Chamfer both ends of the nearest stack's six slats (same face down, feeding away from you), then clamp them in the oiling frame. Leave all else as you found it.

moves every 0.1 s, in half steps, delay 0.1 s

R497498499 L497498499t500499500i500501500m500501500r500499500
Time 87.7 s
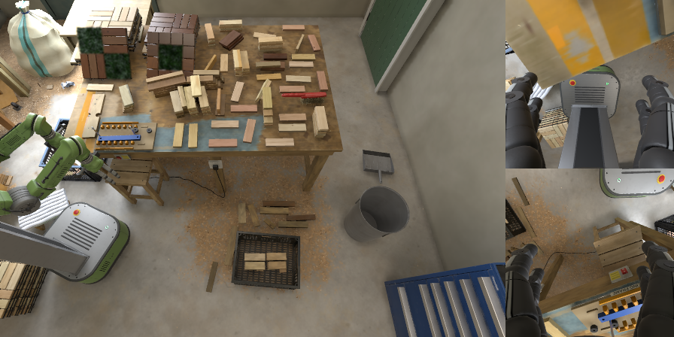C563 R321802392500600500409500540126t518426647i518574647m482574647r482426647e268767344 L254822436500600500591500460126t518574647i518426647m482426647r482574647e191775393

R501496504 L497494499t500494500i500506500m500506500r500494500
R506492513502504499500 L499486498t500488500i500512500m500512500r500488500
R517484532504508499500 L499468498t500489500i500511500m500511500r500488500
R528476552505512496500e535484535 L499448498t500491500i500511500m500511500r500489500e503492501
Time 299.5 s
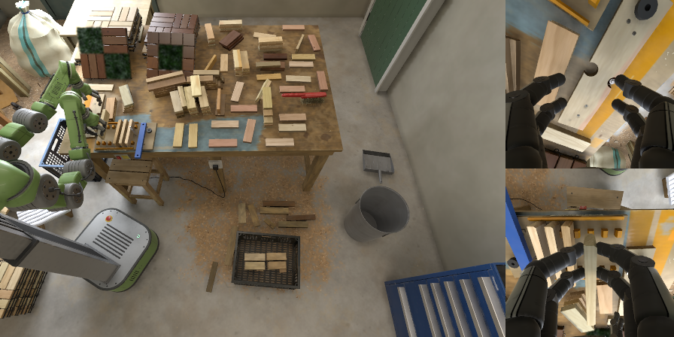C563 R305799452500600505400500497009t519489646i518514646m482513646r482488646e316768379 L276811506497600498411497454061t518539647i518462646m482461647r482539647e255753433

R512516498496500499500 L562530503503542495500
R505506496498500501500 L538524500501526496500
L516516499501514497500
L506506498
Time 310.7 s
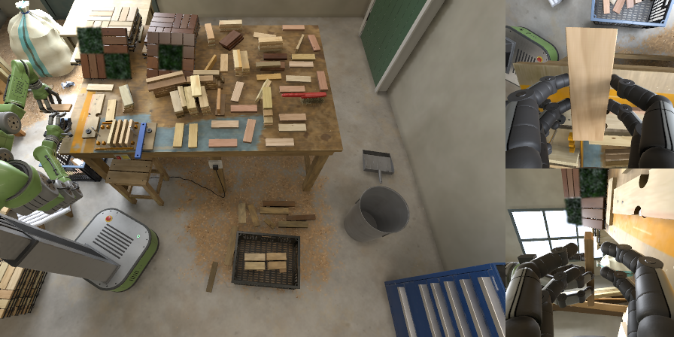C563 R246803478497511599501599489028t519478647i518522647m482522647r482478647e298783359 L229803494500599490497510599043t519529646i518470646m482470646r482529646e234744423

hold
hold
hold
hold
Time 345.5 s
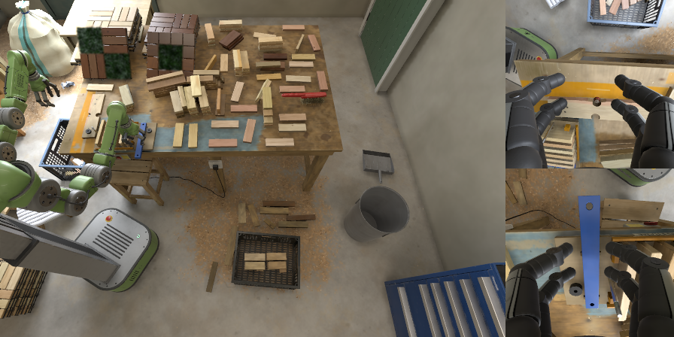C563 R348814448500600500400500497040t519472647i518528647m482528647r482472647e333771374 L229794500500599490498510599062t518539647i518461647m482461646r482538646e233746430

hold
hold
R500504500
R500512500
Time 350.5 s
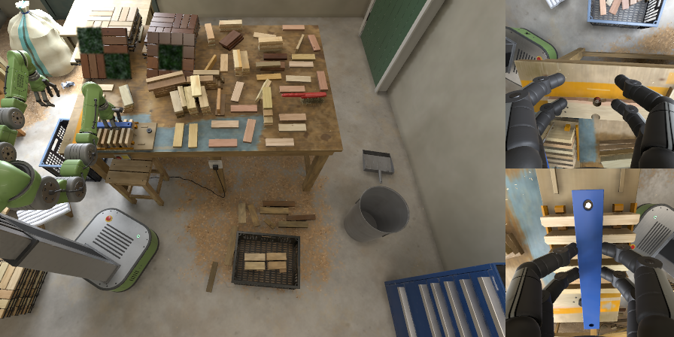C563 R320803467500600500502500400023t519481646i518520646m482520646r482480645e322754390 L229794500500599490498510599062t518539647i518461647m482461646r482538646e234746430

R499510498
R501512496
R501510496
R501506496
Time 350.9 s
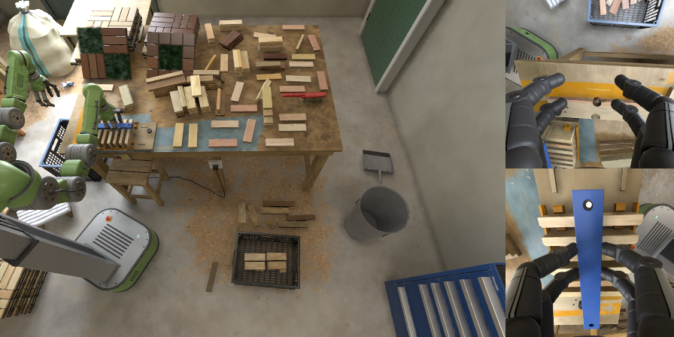C563 R320806467500600500502500400023t519481646i518520646m482520646r482480645e322755390 L229794500500599490498510599062t518539647i518461647m482461646r482538646e234746430

R501502497
hold
hold
hold
R501502497
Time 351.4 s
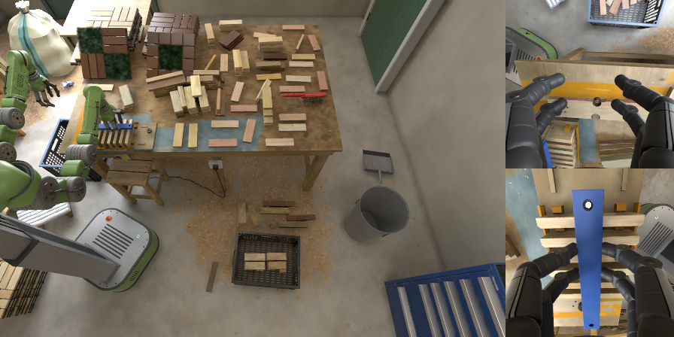C563 R320807467500600500502500400023t519481646i518520646m482520646r482480645e322755390 L229794500500599490498510599062t518539647i518461647m482461646r482538646e234746430

R501506497
R501514496
R499520496
R499526498
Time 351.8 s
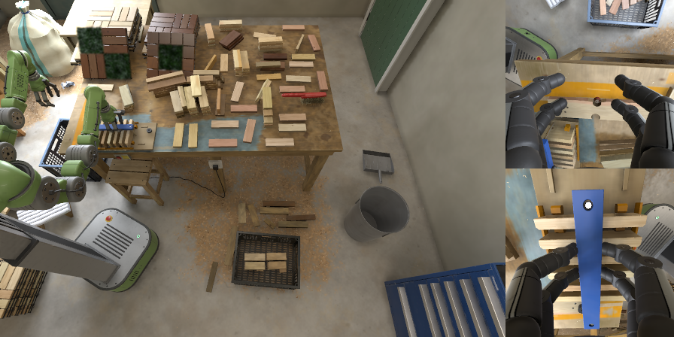C563 R320809467500600500502500400023t519481646i518520646m482520646r482480645e322756390 L229794500500599490498510599062t518539647i518461647m482461646r482538646e234746430

R501526497
R501520497
R501514496
hold
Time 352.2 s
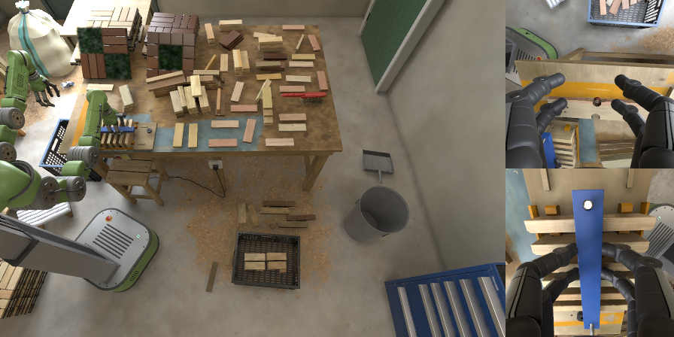C563 R320814467500600500502500400023t519481646i518520646m482520646r482481645e322758390 L229794500500599490498510599062t518539647i518461647m482461646r482538646e234746430

hold
hold
Rt500513495i500480492m500480492r500520493 L504500494500490500500t500495500i500506500m500505500r500495500
Rt500499500i500499500m500499500r500501500 L508504491500480500500i500510500
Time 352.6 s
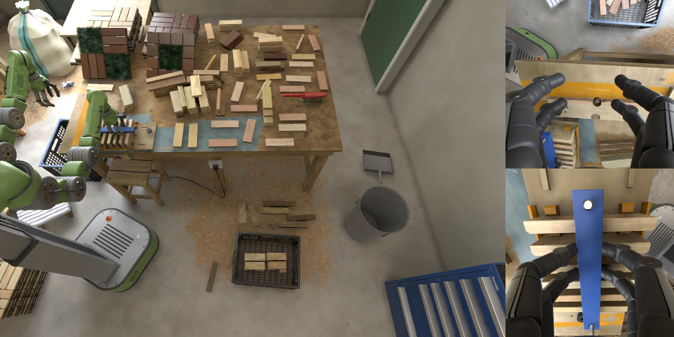C563 R320815467500600500502500400023t519480646i518520646m482520646r482480645e322759389 L229794500500599490495510599060t518538647i518462647m482462646r482538646e234746430

Ri500501500m500501500r500499500 L516508484502462499500t500495500i500505500m500505500e504512486
Rt500499500i500501500m500501500r500499500 L522512478503444501500t500495500i500505500m500505500r500495500
Rt500499500i500501500m500501500r500499500 L529516474503426501500t500495500i500503500m500505500r500495500e508528472
Rt500498500i500502500m500502500r500498500 L532520470503416501500t500499500i500501500m500501500r500499500e508538468
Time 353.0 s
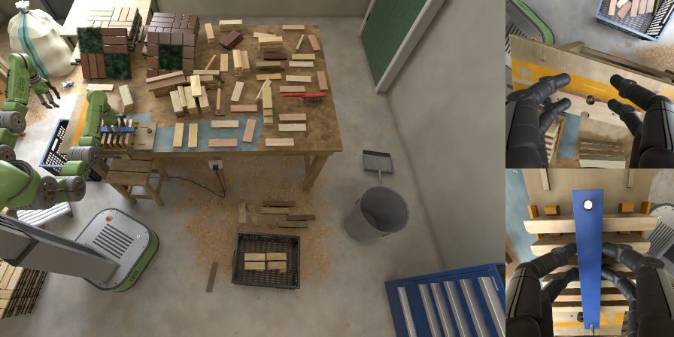C563 R320814467500600500502500400028t519478646i518522646m482522646r482478646e322758389 L233797497503600491466509594048t518532647i518468647m482467646r482532646e234749427

R501492497t500493500i500507500m500507500r500493500e501484502 L534520468503412501500t500494499i500509498m500508499r500492499e510542465
R501482497500498500500t500497500i500504500m500503500r500496500 L534520468503412501500t500499500i500501500m500502500r500498500e510540467
R506464500500494500500t500496500i500504500m500504500r500496500 L534520470501410502500t500496499i500505499m500505499r500495499e510538467
R516458497500488500500r500498500 L534524468501410502500t500501501i500497501m500499501r500502501e510542467
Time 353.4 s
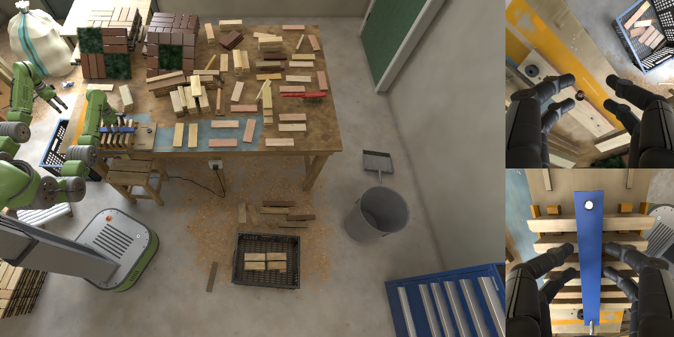C563 R320812467500600500503500400038t519473646i518527646m482527646r482473646e322756389 L240801492506600496418507556039t518528647i518473646m482472646r482528646e236757420

R537456503500474500500m500502500 L534522470501410502500t500501500
R558468504500456500500i500501500 L536522469501410502500
R582482507500438500500 L536522469499410503500i500499500e512534471
R595494509500428500500 L536520469499410503500e512526471
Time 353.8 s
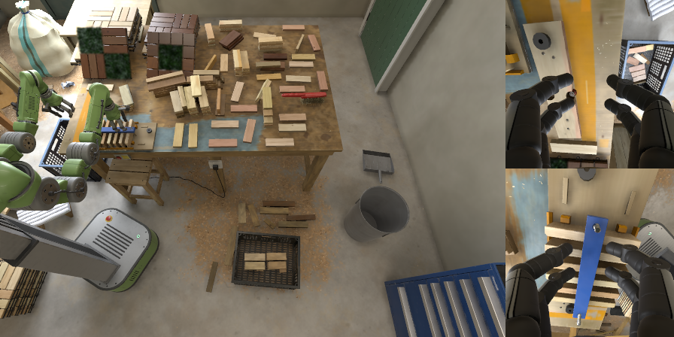C563 R331805468500600499532500405041t519472646i518529646m482529646r482472646e327750391 L248807485505600501401505488042t518529647i518471647m482471647r482529647e239767411

R598502510500426500500 L536520469499410503500
R589510509502432499500 L534522470499410503500
R569522505502446499500 L534522470498410501500
R547536501502462499500 L534522470498410501500e511520482
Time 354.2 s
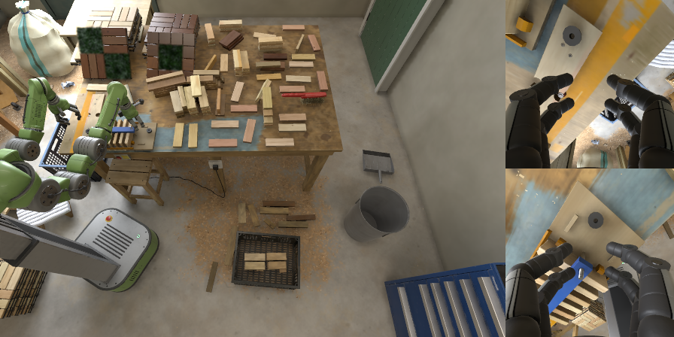C563 R348806470500600500569500428041t519472646i518529646m482529646r482472646e334747394 L254811480502600502423503437042t518529647i518471647m482471647r482529647e241772407

R527546499502478499500 L534520470496410501500
R510548499 L532520470496412501500
R501536497 L530518475498420501500e509514489
R499522498 L527516479498432501500
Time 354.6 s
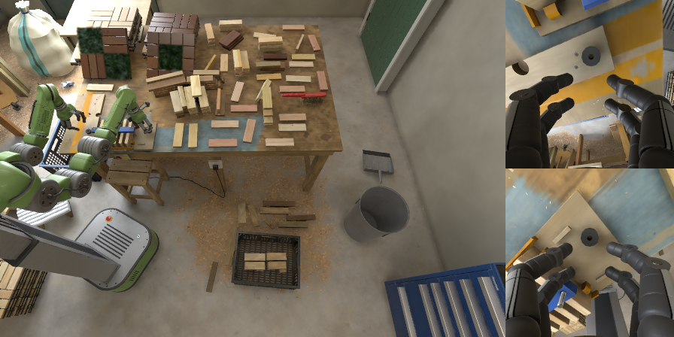C563 R353816471500600500578500438041t519472646i518529646m482529646r482472646e337748395 L261816474500600501475501403042t518529647i518471647m482471647r482529647e243777403

R499510498500500500500 L519512481497452499500
L511506488499470498500
L504500494500484500500
R501498496
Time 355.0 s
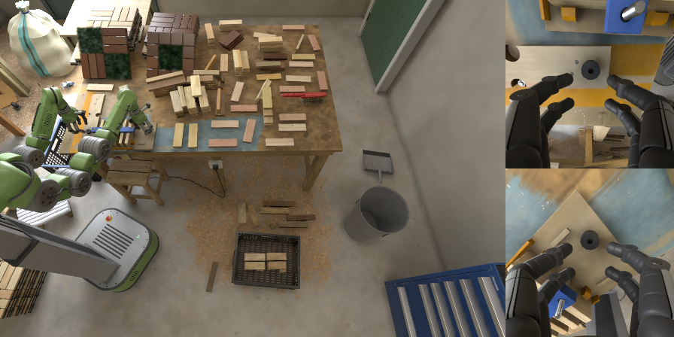C563 R353818471500600500578500438041t519472646i518529646m482529646r482472646e337749395 L264818472500600500506500400042t518529647i518471647m482471647r482529647e244779401

L501498497500500500500
hold
L499500498
R499504496 L499504498
R501512496 L499510498
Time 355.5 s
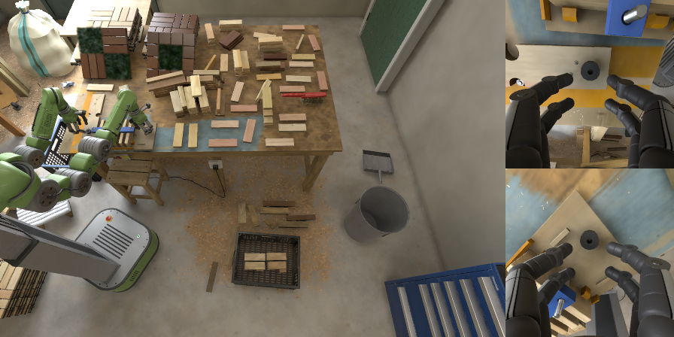C563 R353818471500600500578500438041t519472646i518529646m482529646r482472646e337749395 L264818471500600500507500400042t518529647i518471647m482471647r482529647e244779401

R501520496 L501522497
R501524497 L501530496
R499528498 L501532496
R499528498 L501528497
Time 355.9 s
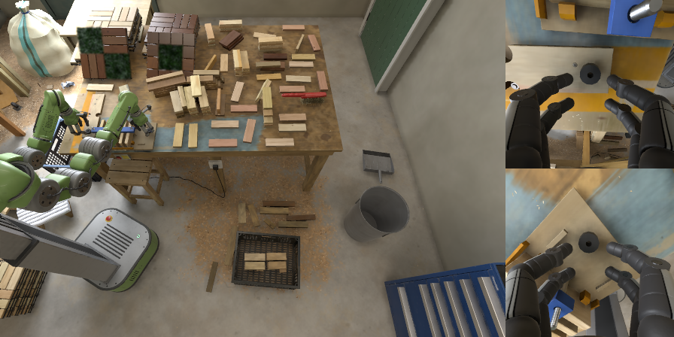C563 R353822470500600499578500438041t519472646i518529646m482529646r482472646e338750395 L264822471500600499507499400042t518529647i518471647m482471647r482529647e244781400

R501522496 L499518498
R501512496t500502500i500498500m500498500r500502500 L499508498t500497500i500503500m500504500r500497500
Rt500504500i500496500m500495500r500504500 Lt500495500i500505500m500506500r500494500
R499500498i500496500 Lt500495500i500505500
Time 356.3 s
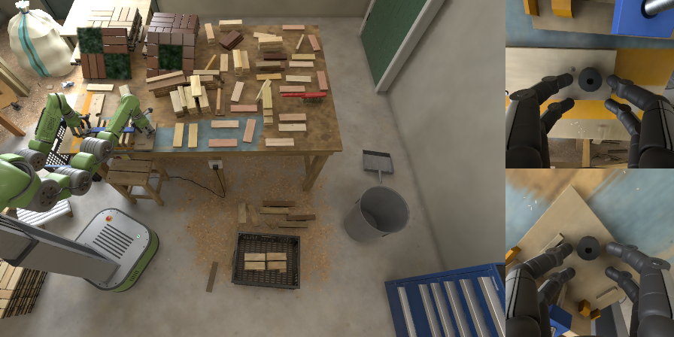C563 R353827470500600500578500438039t519472646i518528646m482528646r482472646e338752396 L264827471500600500507500400039t518527647i518472647m482473647r482528647e244783399

Rt500504500i500496500m500495500r500504500 Lt500495500i500505500m500506500r500494500
Rt500504500i500496500m500495500r500504500 Lt500498500i500502500m500501500r500498500
Ri500496500r500504500 Lt500494498i500510497m500510497r500490497
Rt500501500 Lt500487496i500519494m500519493r500481493
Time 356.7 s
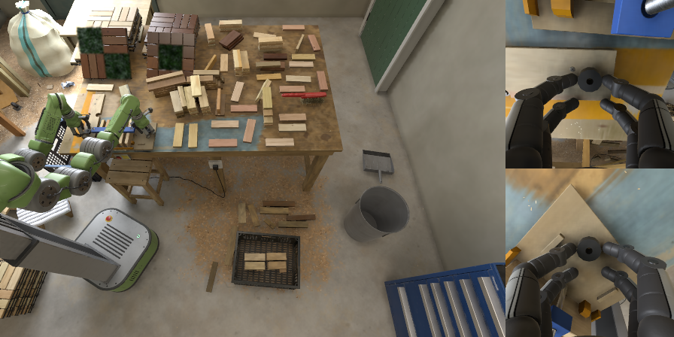C563 R353827471500600500578500438029t519478646i518523646m482522646r482477646e338752396 L264827471500600500507500400029t518522647i518477647m482478647r482522647e244783399

Rt500509498i500486496m500486496r500514496 Lt500486495i500520493m500521492r500480492
Rt499500500i500499500m500498500r500501500 Lm500513495r500487495
Rt500506498i500491497m500491497r500508498 Lt500489497i500515496m500502500r500498500
Rt500512496i500483494m500488495r500511496 Lt500492498i500510497m500497502r500503502
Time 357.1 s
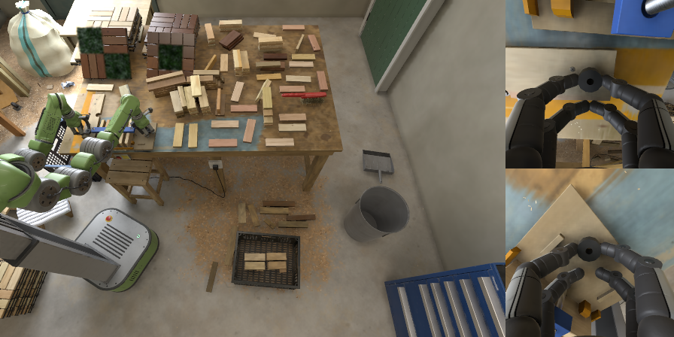C563 R353827471500600500578500438025t518479646i518520646m482515645r482484645e338752396 L264827471500600500507500400024t518520646i518480646m482494641r482507641e244783399

Rt500511496i500485494m500489495r500511495 Lt500494498i500508498m500495502r500505502
Rt500510497i500487496m500495498r500506498 Lt500496499i500506499m500494503r500506503
R501494496t500507499i500490498m500503502r500498502 L501492497t500497499i500504499m500493502r500507502
R501488496t500505499i500493499m500505503r500495503 L503482497t500498499i500503499m500494502r500506502
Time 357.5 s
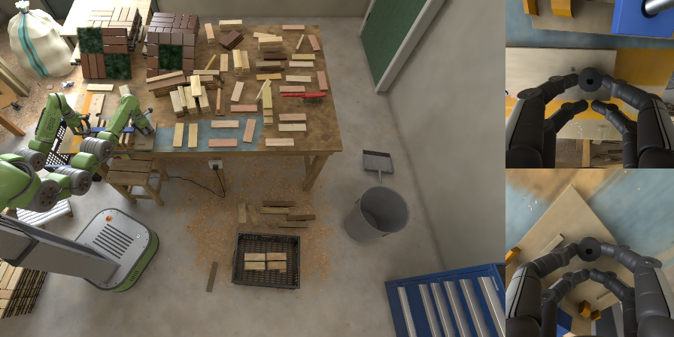C563 R353827471500600500578500438023t518480646i518519646m482506641r482493642e338752396 L264827471500600500507500400026t518521646i518479647m482490644r482511644e244783399

R499466498t500504499i500495499m500506503r500494503 L510460492500504500500
R499442498t500503499i500496499m500506502r500494502 L519436487500506500500t500498500i500503499m500497501r500503501
R499424496t500502499i500497499m500505502r500495501 L530424484500510500500i500504499m500499500r500501500
R498420494499496498500m500504501r500496501 L537422479500512500500t500496499i500506498m500502499r500498499
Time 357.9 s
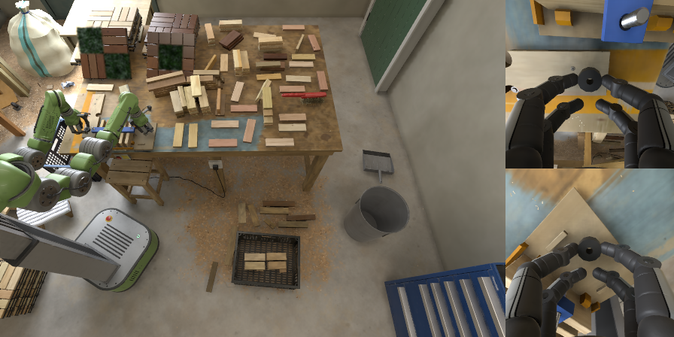C563 R353821471500600500578500438024t518480647i518520647m482512645r482487645e337750395 L266820470500600500504500400027t518521646i518478647m482484646r482516645e244780400

R489428487499484498500t500501500i500498499m500504501r500496501 L536432480500510500500m500502500r500498500
R475442476500468500500 L530446484500508500500i500505499m500501500r500499500
R457462459498444501500 L522464489500506500500t500497499i500504499
R446476450498428501500 L512476492i500503499m500498500r500502500
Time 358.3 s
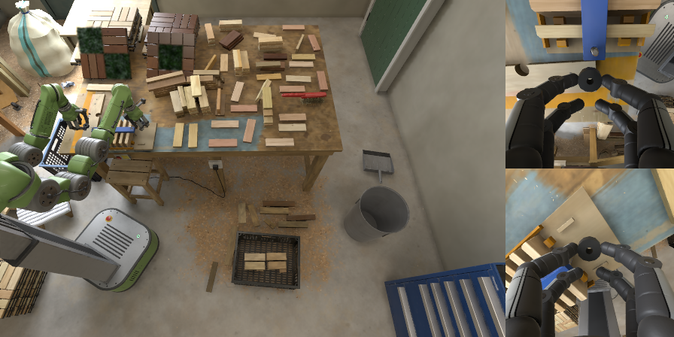C563 R350805467500600501587500451025t518479647i518520646m482517646r482482646e335747390 L274805467500600500497500400026t518521647i518479647m482485645r482515645e247770400

R443490449498428501500i500499500r500499500 L504488494499502498500t500498500m500498501r500502501
R452494457500438500500m500501500 Lr500502501
R467496469498456501500
R481498481498472501500 Li500503500
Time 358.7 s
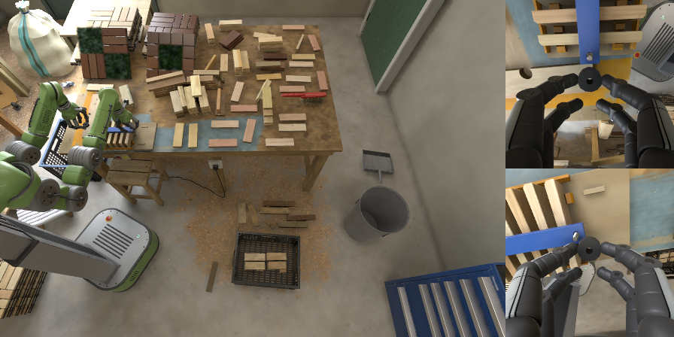C563 R339803458501600501600499496026t518479647i518521647m482517646r482481646e330749381 L275803466501600500495500400027t518521647i518479646m482483646r482517646e247768400

R491500490t500501499e496488495 Li500502500
Lm500499500r500501500
Lt500498499
Rt500502500i500496499m500498500r500501500
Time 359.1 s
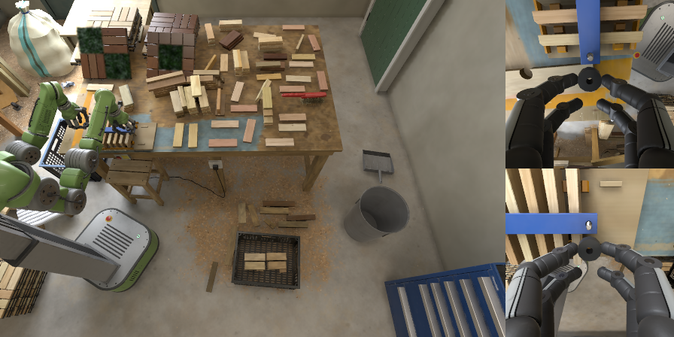C563 R337803457500600500600500504026t518479646i518521647m482518646r482481646e329747380 L275803466501600500495500400027t518521647i518478647m482483646r482518646e247768400

R501498497500498500500t500505499i500493498m500495499r500505499
R501498502500494500500i500492498m500494499 L503498497501494502500
R502498506500488500500i500494498m500497499 L509500495501488502500t500499500
R502500514500478500500t500503499i500495499m500499500r500501500 L515500493500476500500
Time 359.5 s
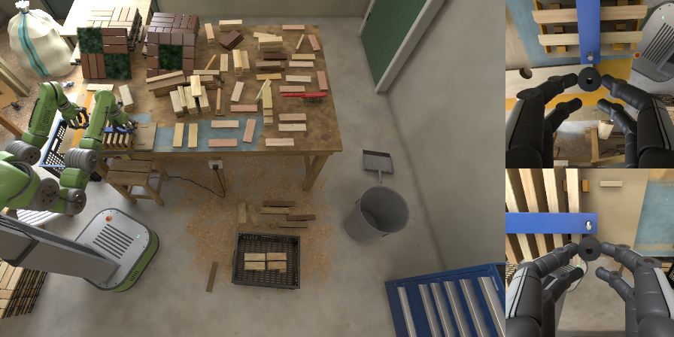C563 R337803457500600500600500506024t518480647i518520647m482514645r482484646e329747380 L275803466500600500497500400027t518521647i518478647m482482646r482518646e247768400

R504500520500468500500i499496499m500502500r500498500 L520500489500466500500
R505502522502464499500t500502499i499497499 L523502488500462500500
R504504520503466501500m500503501r500497501 L522506491500462500500
R504510511500476500500i499498500 L515510493499474498500
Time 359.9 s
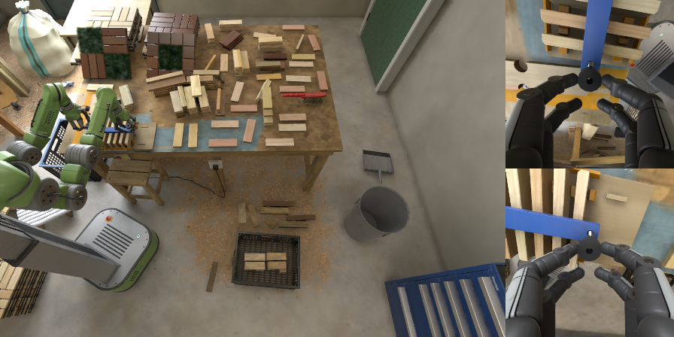C563 R338804461500600500596500529025t518479647i518520647m482514645r482484645e330744385 L280804465500600500521500402028t518521647i518478647m482482646r482518646e249769400

R502512506500488500500t500502500m500502501 L507514496499488498500
R500516500r500499500 L501516497
R499518498t500501500 L499518496
R499514498i499498499m500501500r500499500 L499514496
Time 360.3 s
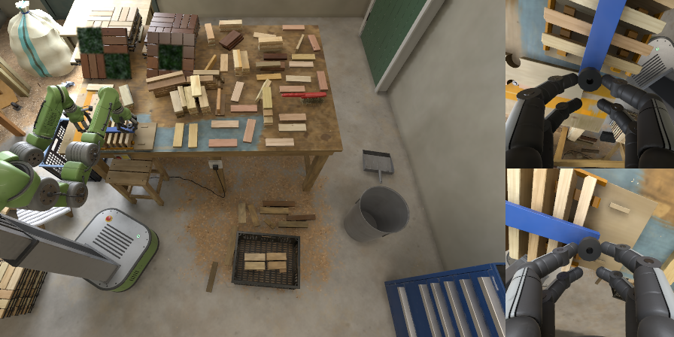C563 R339806463500600500593500537025t518479647i518521647m482516646r482482646e330745386 L281806464500600499530499405028t518521647i518478647m482482646r482518646e249771400

R499510498 L501510497
hold
R501502497
hold
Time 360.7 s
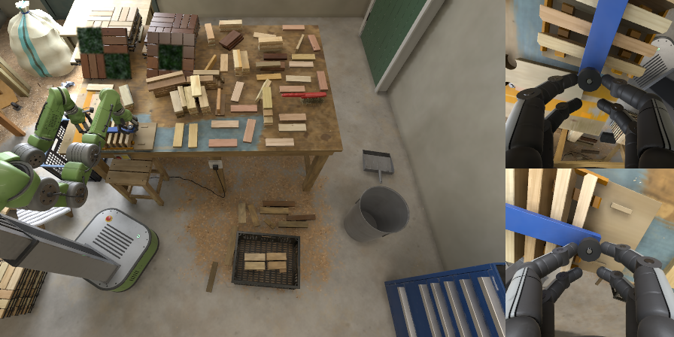C563 R338809463500600500593500537025t518479647i518521647m482517646r482482646e330746386 L281809464501600500530499405027t518521647i518478647m482482646r482518646e249773400

hold
R497496497502524499500t500503499i500496499m500498500r500501500 L498498501503524501500t500497499i500505499m500502500r500498500
R492498496502554499500t500507498i499491497m500493498r500507498 L498498507503552501500t500494498i500509497m500506498r500494498
R486498496500586500500t500511496i499486495m500488495r500513495 L499498511500584500500
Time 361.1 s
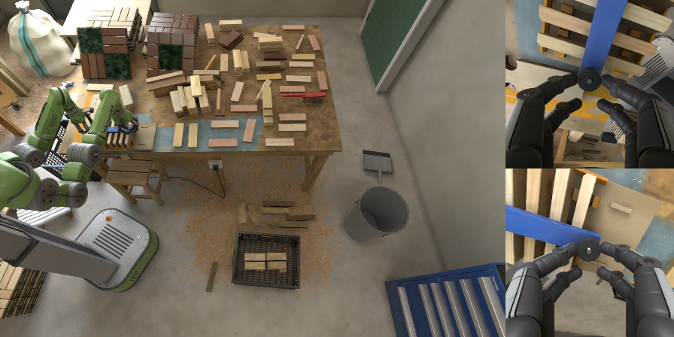C563 R338809463500600500595500531025t518479647i518520647m482517646r482482646e330747386 L281809464500600500524500403027t518521647i518478647m482482646r482518646e249773399

R482498497501610502500t500513496i499484495m500487495r500513495 L501498515500608500500t500494498i500509497m500505498r500495498
R482498502500622500500t500511496i499485495m500492497r500508497 L506498517500620500500i500510497
R483498506500626500500t500509497i499486496m500499500r500501500 L509498516502622499500t500493498i500511497m500503499r500497499
R484498509500626500500t500507498i499489497m500502501r500498501 L513498513502624499500t500492498i500512497m500503499r500497499
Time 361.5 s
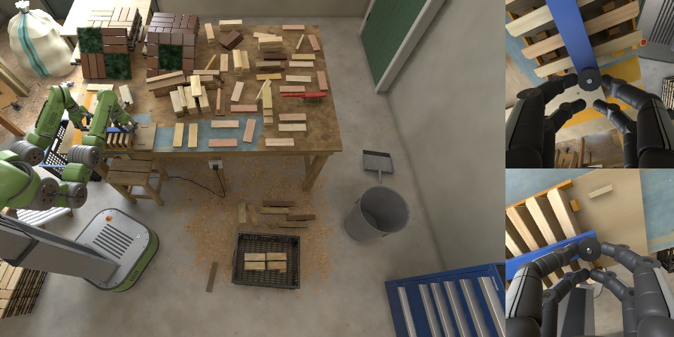C563 R335809463500600500592500461023t518481646i518519646m482506642r482493642e329750386 L281809468500600500456500410026t518520647i518479647m482488644r482512644e249770401

R487498513502626499500t500506499i499491498m500504502r500496502 L516498510502624499500t500491497i500512496m500504499r500496499
R492498513502626499500t500504499i499493498m500505502r500495502 L518498505500622500500i500513496
R495498516501626502500t500503499i499494498m500506502r500494502 L520498502500622500500i500512496
R499498517501626502500i499495499 L520498498502622499500t500493498i500510497m500499501r500501501
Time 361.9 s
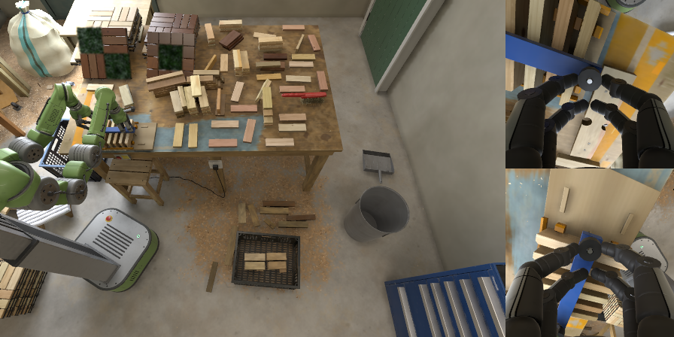C563 R333809466501600500516500401024t518480647i518520647m482510644r482489644e328753390 L285809470500600500401500487025t518520647i518479647m482492643r482508643e251765404

R503498516500626500500t500502499i499495499m500504501r500496501 L521498493502624499500t500494498i500509497m500496501r500503501
R507498515500626500500i499496499m500503501 L519498487502624499500t500495499i500507498r500505502
R511498513502626499500i499495498m500501500 L516498484500622500500t500496498i500506498m500495501r500505501
R516498510502626499500t500505499i499492498m500498500r500502500 L511498482500622500500t500496499
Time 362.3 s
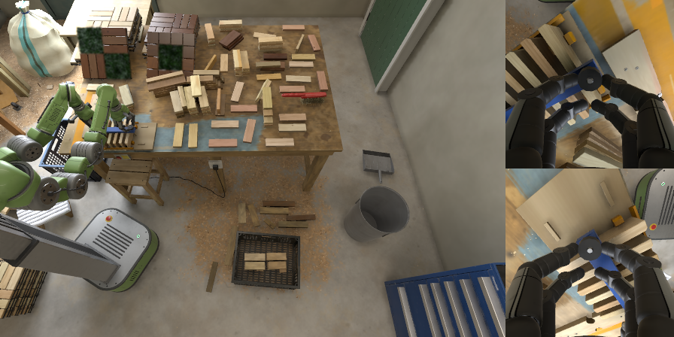C563 R333809470500600499442499419025t518480647i518521647m482514645r482485645e328754393 L288809470501600500420500560026t518521647i518479647m482490644r482511644e252762403

R517498507500624500500t500506498i499490497m500496499r500504499e506504506 L508500480500622500500t500495498r500501500e498466486
R520498502500626500500t500507497i499489496m500495498r500506498e512502511 L505498477502622499500t500492498i500510497m500503499r500496499e495474485
R520498498500626500500t500506498i499490497m500497499r500503499e509502503 L501498477502622499500t500489496i500515495m500508497r500492497e495494485
R519498494502626499500t500505499i499492498m500501500r500499500e507504502 L495498478500624500500i500515495m500509497r500492497e494512489
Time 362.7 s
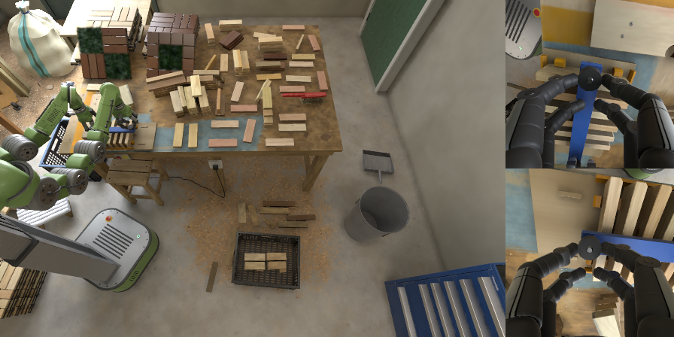C563 R337809471500600500400500494024t518480647i518520647m482511645r482488645e330755395 L290809466501600500494500600026t518521647i518479647m482487645r482513645e251757400

R518498490502626499500i498492498m500501501r500498501e508510493 L491498480500624500500i500514495m500505498r500496498e494506489
R517498486500626500500i498493498e508518493 L488498483500622500500t500491497i500512496m500501500r500500501
R513498483500626500500i498494498m500501500e506520492 L484498484500622500500t500492498i500511497m500498501r500502501
R508498480500626500500t500504498i498495498m500502500r500498500e503508497 L482498489500622500500t500493498i500510497m500497501r500502501e493514492
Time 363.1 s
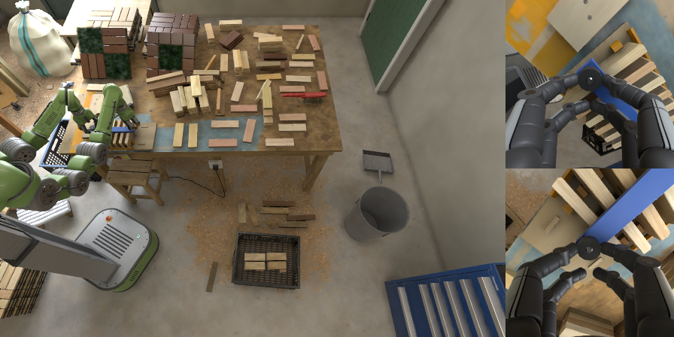C563 R341809470500600500442500581024t518480647i518520647m482511645r482487645e332759393 L288809462501600500580500560025t518520647i518480647m482493643r482508643e249757396

R504498480500626500500i498496499m500503501r500497501e502498493 L480498492502624499500t500493498i500509497m500497501r500503500e494524494
R499500479500626500500t500503499i499497499m500503501r500497501 L480500498502624499500t500494498i500507498m500496501r500503501e494514496
R498498480502622499500i499497499m500501500r500499500e499510492 L481500500503620501500t500496499i500505499m500498501e496500499
R494500483500602500500t500501500i500499500m500499500r500501500 L486498502501600502500t500499499i500502499m500501500r500499500e499498503
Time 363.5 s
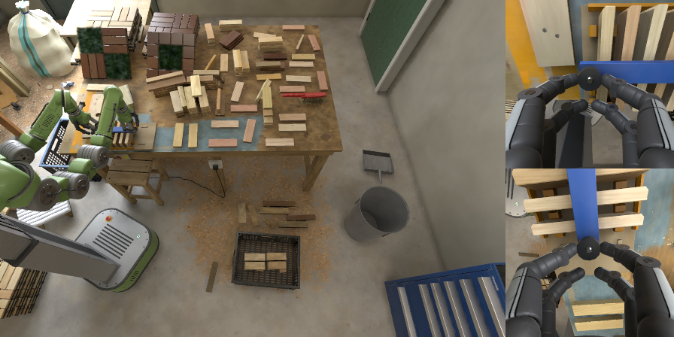C563 R341809466500600500516500599025t518479647i518520647m482514645r482485646e332760391 L285809461501600500599499488026t519520647i518479647m482490644r482510644e247760394

R494500489500570500500t501500500i500501500m500499499r500501499 L491498503500568500500t500501500i500501500e499494504
R497500497500516500500t500499500i500501500m500500499r500500499 L498500501500516500500t500502500i500500499m500500499r500500499
R501498502500464500500t500498500i500502500m500502500r500498500 L505498496500464500500t500502501i500499500m500498500r500501500
R505498509500418500500t500498500i500503500m500503500r500497500 L515498493500418500500t500503500i500498500m500497500r500503500
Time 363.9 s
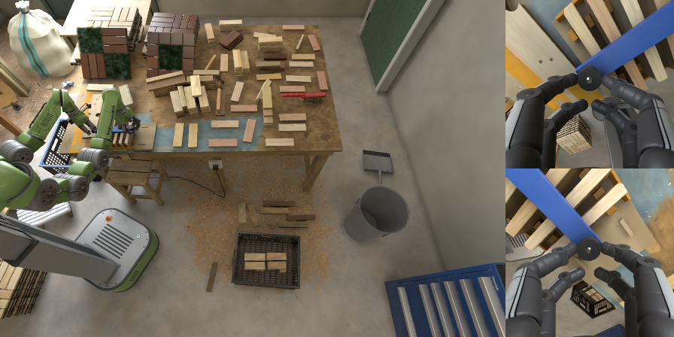C563 R340809464500600500560500580027t518477647i518521647m482513645r482485645e331762389 L283809462500600500583500444028t519522647i518478647m482491644r482510644e247760394

R506498513500390500500t500496500i500505500m500507501r500493501 L519498494500390500500t500504500i500496500m500492501r500508501
R503498516500376500500t500498499i500503500m500509501r500493501 L520500498500376500500t500502500i500497500m500489502r500511502
R499498517500374500500r500494501 L520498502500374500500t500501500i500499500m500489502r500510502
R495498516500374500500m500505501r500496501 L518498505500374500500m500492502r500507502
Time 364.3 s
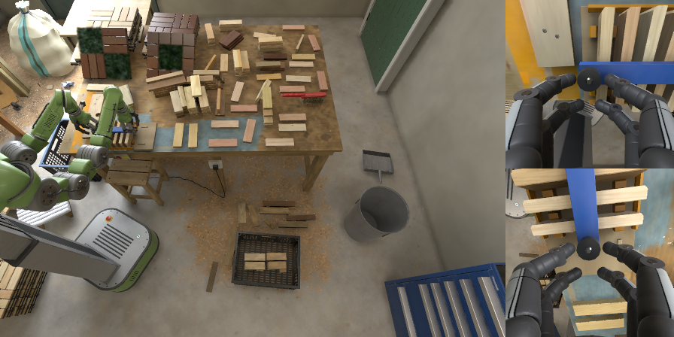C563 R341809467500600500495500600034t518474647i518525647m482519645r482480646e332758391 L286809461500600500599500511035t519525647i518475647m482484644r482517644e248763396

R490498514500374500500t500501500m500503501r500497501 L516498510500374500500r500504501
R487498511500374500500 L513500513500374500500r500503501
R484498508500374500500 L509498516500376500500
R482500504500374500500 L506498517499376498500m500499500
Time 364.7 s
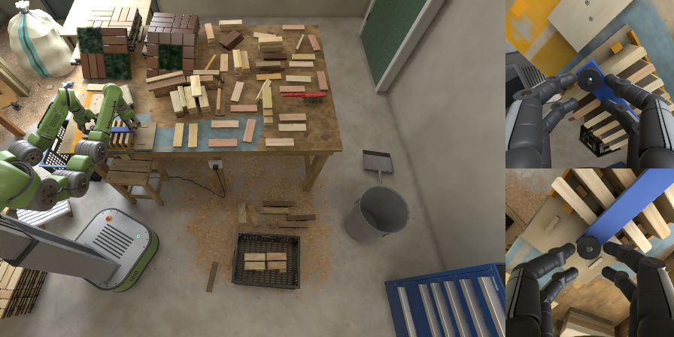C563 R340809471500600500419500558034t518475647i518525647m482524646r482476647e331753394 L290809463500600500554500584035t519525647i518475647m482476646r482524646e251768399

R481498500501376502500 L502498518499374498500e509506520
R481498494501376502500e498488501 L497498516500374500500e506498517
R482498491502374499500e492518494 L492498515500374500500e502496514
R483500487500374500500e491524492 L487500513500374500500e500500513
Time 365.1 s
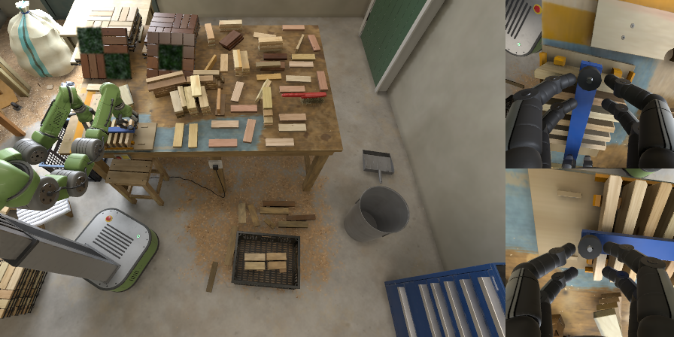C563 R336809472500600500404499473034t518475647i518525647m482524647r482475647e329750394 L290809467501600500468500595035t519525647i518475647m482475646r482525647e253769403

R486498483500374500500 L485498511500374500500e500502513
R490496482500376500500e498496494 L482496508500376500500e496500508
R493500479500374500500e497498484 L480498502500376500500
R497498478500374500500e499496484 L479498499500374500500
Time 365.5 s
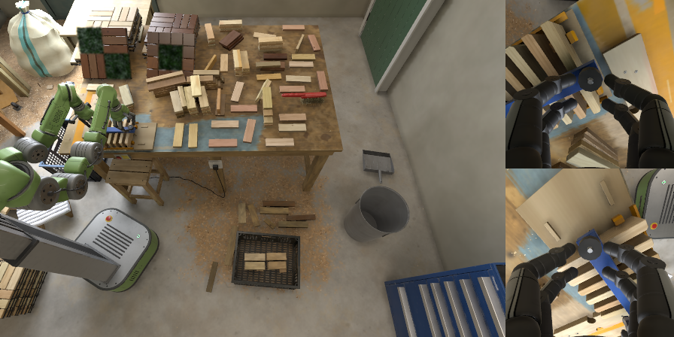C563 R333809469500600500461500408034t518475647i518525647m482524647r482475647e328753392 L287809470500600500406500535035t519525647i518475647m482475646r482525647e252770405

R503500476500374500500e501492483 L479500494500374500500
R506498479500374500500 L482500489500374500500
R511498482500374500500 L485498486500376500500
R514498485500376500500 L488498483500376500500
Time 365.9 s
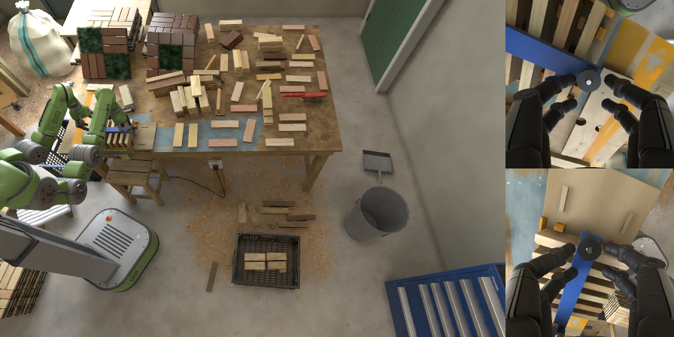C563 R333809465500600500547500412034t518475647i518525647m482524647r482475647e328752388 L283809469500600501415500448035t519525647i518475647m482475646r482525647e251773404

R517498486500374500500t500503500i500496500m500497500r500503500 L491498480498374501500t500496500i500503500m500502501r500497500
R518498492500374500500t500505500i500494500m500495500r500505500 L495498478498374501500t500494500i500506500m500504501r500495500
R519500494500378500500t500505500i500494500r500506500 L499498477500378500500t500494500m500505500r500495500
R514498498500400500500t500501500i500498500m500499500r500501500 L503498482500400500500t500498499i500502499m500502499r500499499
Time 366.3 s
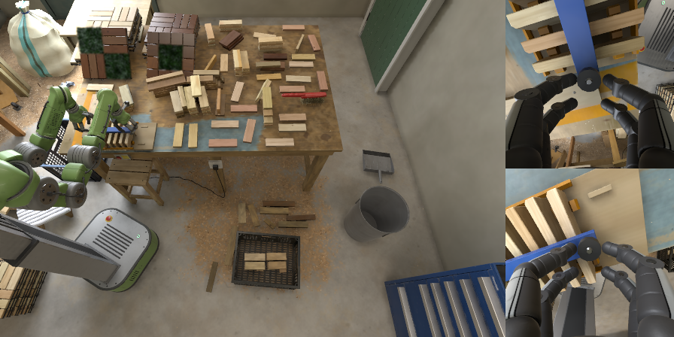C563 R337809463500600500600500493027t518478647i518522647m482521647r482478647e329749386 L281809465500600500498500400028t519521647i518478647m482477647r482522647e249775400

R510498499500426500500t500509497i500486495m500489496r500512496 L502500487500428500500t500495498i500509497m500508497r500493498
R506498500500460500500t500516493i500476489m500478490r500522490 L501500491500460500500t500490496i500516494m500514495r500486495
R502498499500486500500t500516493i500476489m500479491r500521490 L501498496t500485494i500523491m500520492r500479492
Rt500508497i500487495m500497499r500503499 Lt500484494i500525490m500517493r500482492
